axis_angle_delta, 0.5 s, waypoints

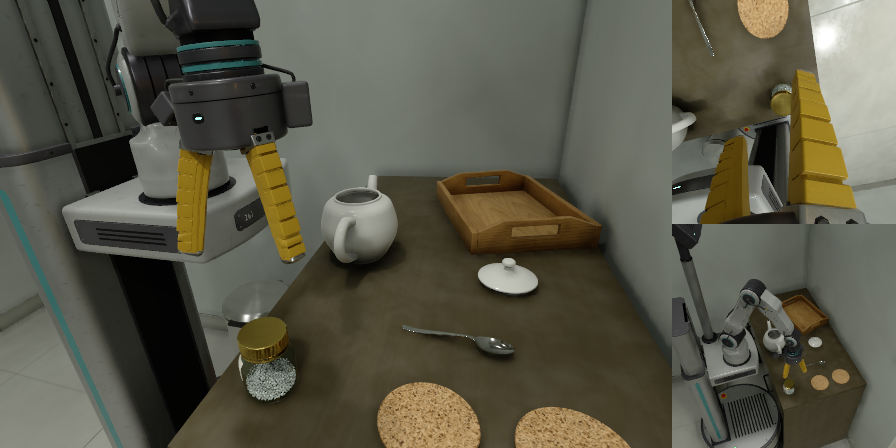R 306 -204 191, 2 -2 -100, 0 -100 2, 88. Camera 492 -483 346, -32 86 -40, 95 31 -8

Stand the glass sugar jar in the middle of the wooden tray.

position: -1.7 0.3 -12.0; rotation: -0.67 -0.74 0.00 1.6; gripper: 8.8
